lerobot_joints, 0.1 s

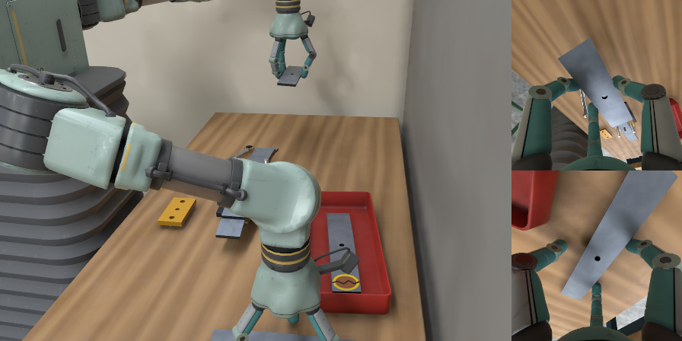R joints 85 35 -111 56 -100 78 -95, 612 -328 856, 0 3 -100, 4 -100 -3, 96, tips 0 -56 146, 48 28 147, -49 28 147. L joints 94 61 -88 93 -127 116 -7, 502 404 1040, 1 0 -100, 100 0 1, 49, tips 0 34 148, 27 -20 145, -22 -20 144. Torso joints 413. Base. Camera 698 -824 1368, -21 87 -44, 98 21 -4
{"right_j1.pos": 84.7, "right_j2.pos": 34.5, "right_j3.pos": -111.4, "right_j4.pos": 56.4, "right_j5.pos": -100.0, "right_j6.pos": 78.4, "right_j7.pos": -94.7, "right_grip.pos": 68, "right_thumb_x.pos": 0.0, "right_thumb_y.pos": -56.1, "right_thumb_z.pos": 146.2, "right_index_x.pos": 48.2, "right_index_y.pos": 28.0, "right_index_z.pos": 146.7, "right_middle_x.pos": -48.8, "right_middle_y.pos": 28.0, "right_middle_z.pos": 146.6, "left_j1.pos": 93.8, "left_j2.pos": 61.2, "left_j3.pos": -87.7, "left_j4.pos": 92.5, "left_j5.pos": -127.2, "left_j6.pos": 116.2, "left_j7.pos": -7.4, "left_grip.pos": 35, "left_thumb_x.pos": 0.0, "left_thumb_y.pos": 34.4, "left_thumb_z.pos": 147.7, "left_index_x.pos": 26.6, "left_index_y.pos": -19.8, "left_index_z.pos": 145.0, "left_middle_x.pos": -22.2, "left_middle_y.pos": -20.2, "left_middle_z.pos": 144.4, "t1.pos": 412.5, "forward.pos": 0.0, "left.pos": 0.0, "turn_left.pos": 0.0}

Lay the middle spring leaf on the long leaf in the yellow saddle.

{"right_j1.pos": 83.8, "right_j2.pos": 34.7, "right_j3.pos": -111.0, "right_j4.pos": 56.3, "right_j5.pos": -100.0, "right_j6.pos": 77.3, "right_j7.pos": -94.5, "right_grip.pos": 61, "right_thumb_x.pos": 0.0, "right_thumb_y.pos": -50.1, "right_thumb_z.pos": 146.2, "right_index_x.pos": 44.2, "right_index_y.pos": 26.0, "right_index_z.pos": 146.7, "right_middle_x.pos": -44.7, "right_middle_y.pos": 25.9, "right_middle_z.pos": 146.7, "left_j1.pos": 93.8, "left_j2.pos": 61.1, "left_j3.pos": -87.7, "left_j4.pos": 92.3, "left_j5.pos": -127.2, "left_j6.pos": 116.3, "left_j7.pos": -7.5, "left_grip.pos": 24, "left_thumb_x.pos": 0.0, "left_thumb_y.pos": 3.4, "left_thumb_z.pos": 134.7, "left_index_x.pos": 24.4, "left_index_y.pos": -1.8, "left_index_z.pos": 141.7, "left_middle_x.pos": -19.0, "left_middle_y.pos": 1.9, "left_middle_z.pos": 139.2, "t1.pos": 412.5, "forward.pos": 0.1, "left.pos": 0.0, "turn_left.pos": 0.0}
